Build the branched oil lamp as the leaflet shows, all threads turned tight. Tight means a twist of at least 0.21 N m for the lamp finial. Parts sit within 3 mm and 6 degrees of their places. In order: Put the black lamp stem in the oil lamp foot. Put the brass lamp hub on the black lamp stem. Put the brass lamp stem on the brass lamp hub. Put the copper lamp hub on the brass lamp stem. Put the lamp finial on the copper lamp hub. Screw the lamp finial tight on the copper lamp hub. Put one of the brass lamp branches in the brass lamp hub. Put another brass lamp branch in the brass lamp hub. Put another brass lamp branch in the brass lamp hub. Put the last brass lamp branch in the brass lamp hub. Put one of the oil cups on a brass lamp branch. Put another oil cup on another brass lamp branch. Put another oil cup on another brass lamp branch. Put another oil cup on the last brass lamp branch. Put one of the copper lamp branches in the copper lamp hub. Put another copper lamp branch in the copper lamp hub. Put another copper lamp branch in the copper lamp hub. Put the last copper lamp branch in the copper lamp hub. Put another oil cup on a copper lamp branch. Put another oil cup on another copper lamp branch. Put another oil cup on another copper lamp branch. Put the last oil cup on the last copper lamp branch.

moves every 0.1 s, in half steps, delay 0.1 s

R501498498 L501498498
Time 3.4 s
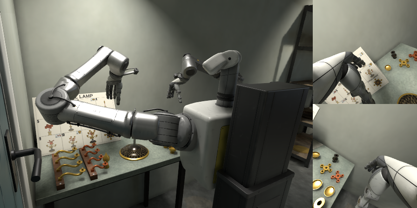C517 R531578546500600500454500589104t509490633i525612635m507613635r489613631e623545552 L449570498500600500546500411104t509510633i525388635m506387635r489387631e414554411

L498498506
L490498518
L491496535
L497492546500502503500
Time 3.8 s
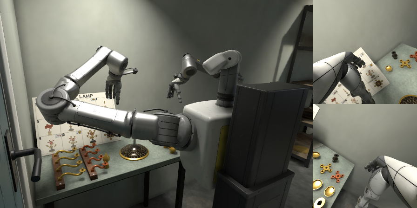C517 R531578546500600500454500589104t509490633i525612635m507613635r489613631e623545552 L447570500500600500546500411104t509510633i525388635m506387635r489387631e414555412

L517498560503512505500
L536514574508524507500
L553548576507532525500
L558588567502532555500
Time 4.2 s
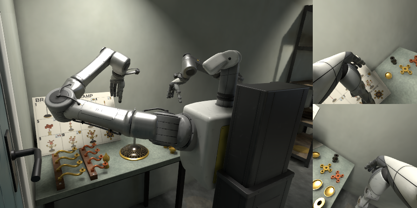C517 R531578546500600500454500589104t509490633i525612635m507613635r489613631e623545552 L452574516493600503533505406104t509510633i525388635m506387635r489387631e416558426

L556606552502526568500
L547602541504518556500
L530582532504512535500
L519560524502506515500
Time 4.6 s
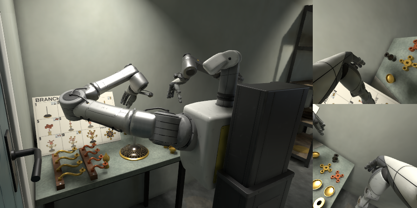C517 R531578546500600500454500589104t509490633i525612635m507613635r489613631e623545552 L459592525459591507517515403104t509510633i525388635m506387635r489387631e419561438

L510534516
hold
hold
hold
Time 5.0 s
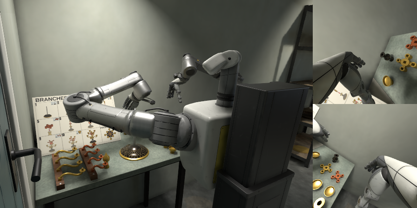C517 R531578546500600500454500589104t509490633i525612635m507613635r489613631e623545552 L461598528456589508515516402104t509510633i525388635m506387635r489387631e421565443

hold
hold
hold
L503496497
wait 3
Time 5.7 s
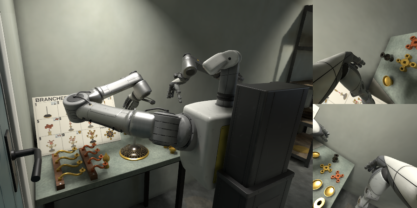C517 R531578546500600500454500589104t509490633i525612635m507613635r489613631e623545552 L461598528456589508515516402104t509510633i525388635m506387635r489387631e421565443

hold
R501494498 L501494498
R501486498e500490500 L501486498e500498503
R503476497e500480500 L501476498e500486503
R503468497e500472503 L501468498e502474501
R501462498e499466502 L501460498e502464501
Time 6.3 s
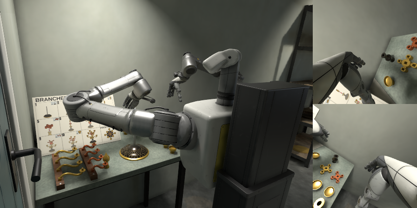C517 R531576546500600500454500589104t509490633i525612635m507613635r489613631e623543552 L461595528456589508515516402104t509510633i525388635m506387635r489387631e421564443

R501454498e499460502 L501454498e502460501
R501446498e498456499 L500448497e499454502
R501450498e498458499 L501450498e502458501
R501460498e499466502 L501458498e500466503
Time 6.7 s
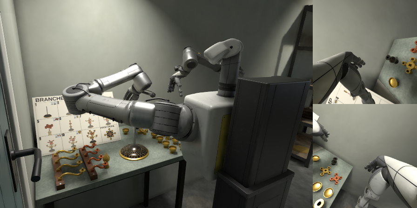C517 R531567546500600500454500589104t509490633i525612635m507613635r489613631e623534552 L461586528456589508515516402104t509510633i525388635m506387635r489387631e421555443

R501458498e499464502 L501458498e500464503
R501458498e499462502 L501458498e502462501
R503456497e500460500 L501456498e502460501
R501458498e499464502 L501458498e500462503
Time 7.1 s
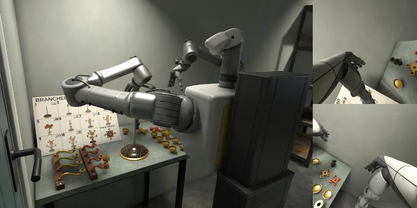C517 R531557546500600500454500589104t509490633i525612635m507613635r489613631e623524552 L461577528456589508515516402104t509510633i525388635m506387635r489387631e421545443

R501456498e499462502 L501456498e502460501
R501458498e499460502 L501458498e502460501
R501454498e500458500 L501454498e502458501
R501458498e499464502 L503458497e502464501
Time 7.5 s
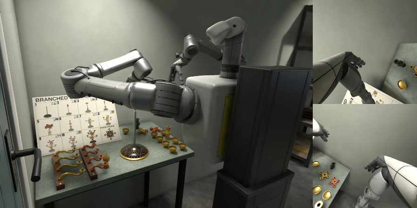C517 R531549546500600500454500589104t509490633i525612635m507613635r489613631e623518552 L461569528456589508515516402104t509510633i525388635m506387635r489387631e421538443

R501460498e499464502 L503458497e500464503
R501456498e499460502 L501456498e502460501
R503454497e499458502 L501454498e502458501
R503452497e499458502 L501452498e502456501
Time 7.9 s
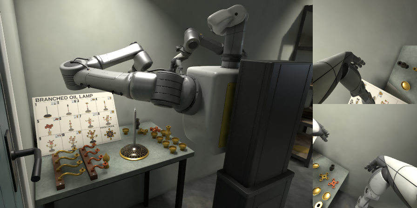C517 R531541546500600500454500589104t509490633i525612635m507613635r489613631e623509552 L461561528456589508515516402104t509510633i525388635m506387635r489387631e421530443

R503452497e499456502 L501452498e502456501
R501452498e499454502 L501450498e502454501
R501448498e497452500 L501448498e502452501
R501448498e497454500 L501448498e502454501
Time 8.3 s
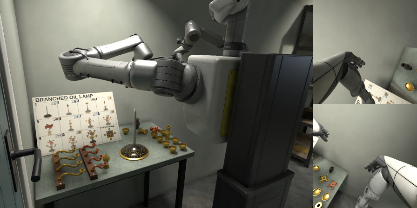C517 R531531546500600500454500589104t509490633i525612635m507613635r489613631e623500552 L461551528456589508515516402104t509510633i525388635m506387635r489387631e421520443

R501452496e499456502 L501452498e502456501
R501456498e499458502 L503454497e502458501
R501450498e499456502 L503450497e502454501
R501450498e499456502 L501450498e502454501
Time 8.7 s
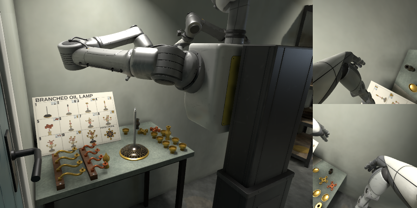C517 R531522546500600500454500589104t509490633i525612635m507613635r489613631e623490552 L461541528456589508515516402104t509510633i525388635m506387635r489387631e421510443

R503450497e499454502 L501450498e502454501
R503452497e499454502 L500450497e502456501
R503452497e499454502 L503452497e502456501
R501454498e499458502 L501454498e502456501
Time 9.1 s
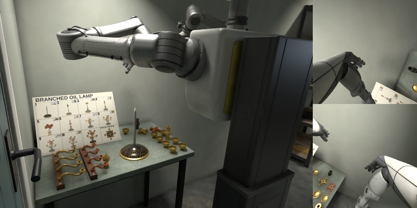C517 R531512546500600500454500589104t509490633i525612635m507613635r489613631e623480552 L461531528456589508515516402104t509510633i525388635m506387635r489387631e421500443

R501460498e499462502 L501462498e502460501
R501470498e499470502 L501470498e500470500
R500480497e499480502 L503478497e502482501
R501488498 Le502490504
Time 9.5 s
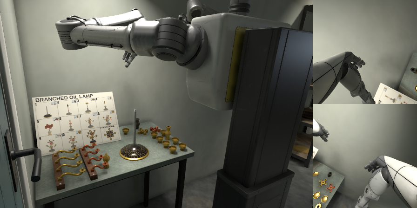C517 R531504546500600500454500589104t509490633i525612635m507613635r489613631e623471552 L461524528456589508515516402104t509510633i525388635m506387635r489387631e421492443

hold
R503496497 L501496498
hold
hold
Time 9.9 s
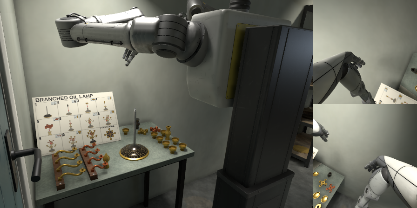C517 R531503546500600500454500589104t509490633i525612635m507613635r489613631e623470552 L461522528456589508515516402104t509510633i525388635m506387635r489387631e421490443

hold
B497498498
B487492491
B474484481
B461477472
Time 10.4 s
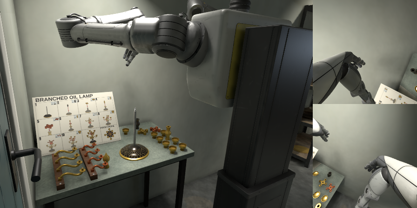C517 R532503546501600500454501589104t509490633i525612635m507613635r489613631e626470550 L462523528456590508514516402104t509510633i525388635m506387635r489387631e423490443

B453473466
B448470463
B448470464
B454474468
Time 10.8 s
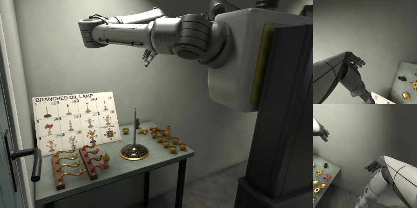C517 R564502536500600500463500593104t509490633i525612635m507613635r489613631e656470534 L493522525457589513505516401104t509510633i525388635m506387635r489387631e444490445

B464480474
B478487483
hold
hold
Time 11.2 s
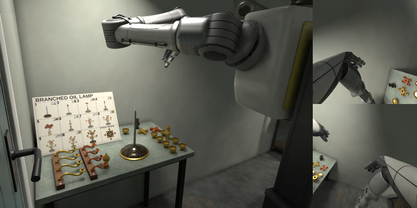C517 R589502527500600500470500595104t509490633i525612635m507613635r489613631e679470517 L517522521457589516498516401104t509510633i525388635m506387635r489387631e461490445

hold
hold
hold
hold
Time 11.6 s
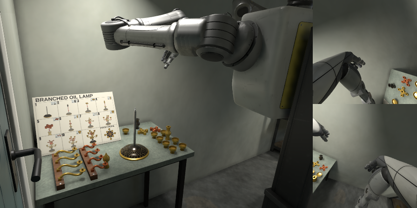C517 R587503528501600499470501595104t509490633i525612635m507613635r489613631e679470517 L515523523458589515498516401104t509510633i525388635m506387635r489387631e462490445

hold
hold
hold
hold
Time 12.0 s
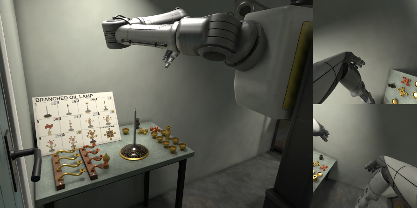C517 R588502527500600500470500595104t509490633i525612635m507613635r489613631e680470517 L516522521458589516498516401104t509510633i525388635m506387635r489387631e462490445

hold
Li499500500m500503500
Li497500500m499521497r499514501
Li494500500m499551481r499542493
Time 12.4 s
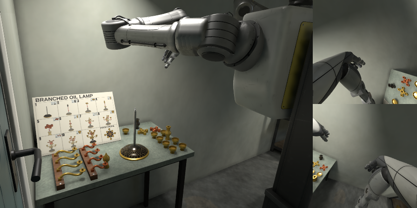C517 R588503527500600500470500595104t509490633i525612635m507613635r489613631e680470517 L516522522458589516498516401104t509510633i525388635m506388635r489387631e462490445

Li493500500m500559454r500565465
Lm501542451r501554446
Li497500500m501516465r502527452
hold
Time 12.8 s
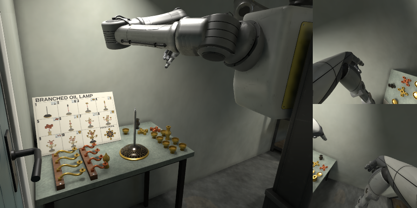C517 R588503527500600500470500595104t509490633i525612635m507613635r489613631e680470517 L516522522458589516498516401075t509510633i518388635m506450595r488452600e462490445

Lm500500495r501501492
Lm500500498r500500495
L502504491497500497500
L503510484495500493500
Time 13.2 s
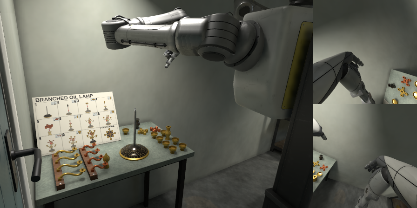C517 R588503527500600500470500595104t509490633i525612635m507613635r489613631e680470517 L516522522458589516498516401074t509510633i516388634m506453580r490457574e462490445

L506514478494500492500
L507516477492500491500
L509522468488500487500
L513530455482498479500
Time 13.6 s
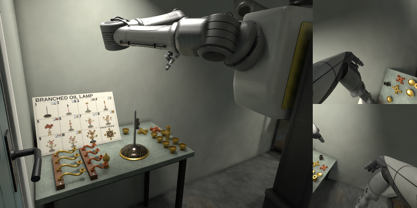C517 R588503527500600500470500595104t509490633i525612635m507613635r489613631e680470517 L517525518463592512498512401074t509510633i516388634m506453580r489457572e461492443

L518540431472494468500
L526546406463492457500
L532542387454486446500
L539532377449478440500
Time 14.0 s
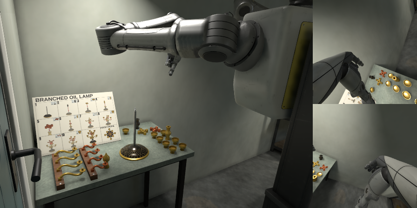C517 R588503527500600500470500595104t509490633i525612635m507613635r489613631e680470517 L522535502487599490503490401074t509510633i516388634m506453580r489457572e456498434

L545512375445470436500
L550492376439464433500
L551468390433458434500
L550450406430452434500
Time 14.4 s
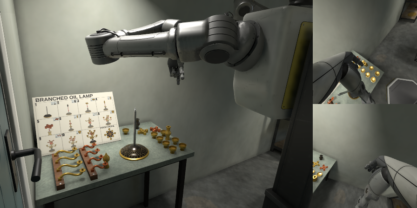C517 R588503527500600500470500595104t509490633i525612635m507613635r489613631e680470517 L532537478529587460509456411074t509510633i516388634m506453580r489457572e452504425

L545434430429448438500
L538424451429444441500
L530414475428442445500
L524412497427442447500
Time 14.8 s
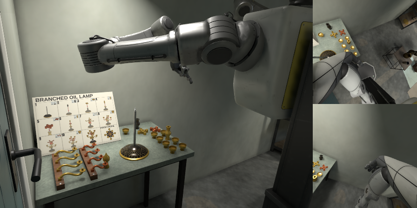C517 R588503527500600500470500595104t509490633i525612635m507613635r489613631e680470517 L542523463575541448508417445074t509510633i516388634m506453580r489457572e450510415

L511414521424442450500
L501416541423440451500
L490424557423440454500
L479432569422442456500
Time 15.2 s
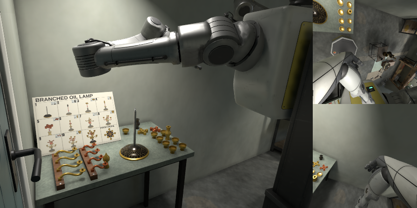C517 R588503527500600500470500595104t509490633i525612635m507613635r489613631e680470517 L546501469597485484485401499074t509510633i516388634m506453580r489457572e449512407

L469444581421442457500e496494480
L461456591421442457500e496488483
L448468598421442457500
L440480602419444456500
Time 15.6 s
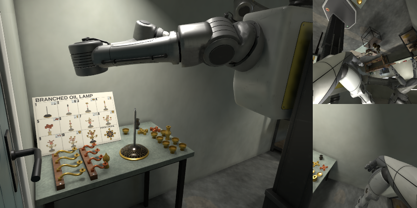C517 R588503527500600500470500595104t509490633i525612635m507613635r489613631e680470517 L540491485588464530455417534074t509510633i516388634m506453580r489457572e448511403

L433496601419446456500
L427508601419446456500
L421520596420446454500
L420530592420446451500
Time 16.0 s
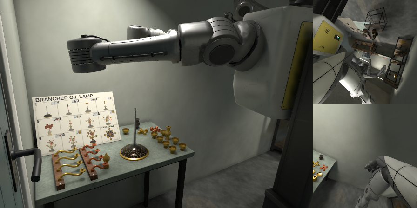C517 R588503527500600500470500595104t509490633i525612635m507613635r489613631e680470517 L523490511553476581417467545074t509510633i516388634m506453580r489457572e447508401

L419542583422446450500
L417552576423446448500
L418558566424446447500
L419566559427444444500
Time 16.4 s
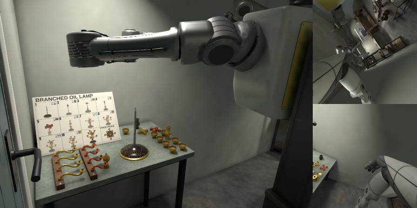C517 R588503527500600500470500595104t509490633i525612635m507613635r489613631e680470517 L507499527522509597403512521074t509510633i516388634m506453580r489457572e447505401

L422570549430444444500
L426572542432442444500
L431572533434442442500
L438574525435440441500
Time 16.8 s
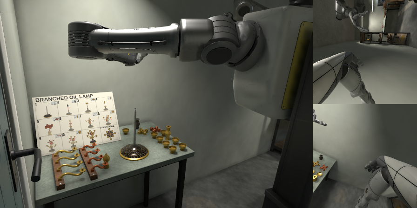C517 R588503527500600500470500595104t509490633i525612635m507613635r489613631e680470517 L487517538498558582421550463074t509510633i516388634m506453580r489457572e447496405

L444574515438436440500
L451574508441434440500e506472532
L457572500445432441500e506486532
L463570494447430443500
